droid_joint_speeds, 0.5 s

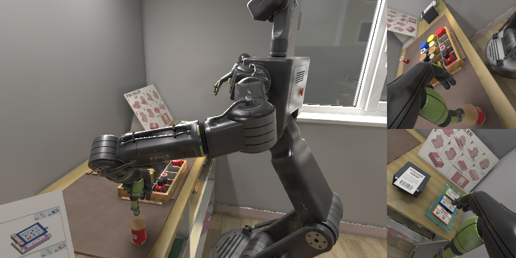R joints 53 84 -41 127 -97 68 -161, 401 -301 1051, -1 -1 -100, 92 40 -1, 96, tips 15 -12 123, 21 106 124, 4 106 125, -13 107 122, -28 104 102. L joints 103 121 -112 84 122 -85 -102, 159 582 907, 0 -1 -100, -47 88 -1, 48, tips 15 -15 124, 24 -78 125, 6 -78 125, -10 -40 66, -22 -39 59. Torso joints 442. Base. Camera -265 911 1301, 57 -76 -33, -80 -60 0

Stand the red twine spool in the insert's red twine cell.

[0.00, 0.00, 0.00, 0.00, 0.00, 0.00, 0.00, 0.00, 0.000, 0.000, 0.000, 0.000, 0.000, 0.000, 0.000, 0.000, 0.000, 0.000, 0.000, 0.000, 0.000, 0.000, 0.000, 0.05, -0.11, -0.17, -0.31, 0.05, -0.07, -0.30, 0.51, 0.000, 0.000, 0.000, 0.000, 0.000, 0.000, 0.000, 0.000, 0.000, 0.000, 0.000, 0.000, 0.000, 0.000, 0.000, 0.000, 0.000, 0.000, 0.000]
